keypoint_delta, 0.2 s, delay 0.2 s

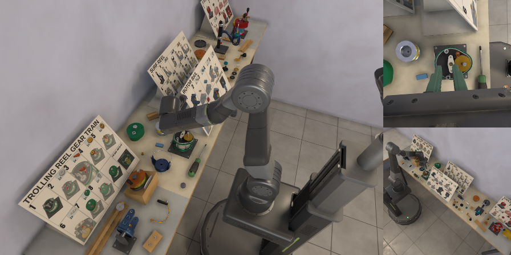R -52 870 714, 12 94 33, 93 1 -37, 20. Base. Camera 1822, 0 77 64, 100 0 0

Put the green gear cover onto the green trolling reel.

R420500511471484528476486550 B500500500
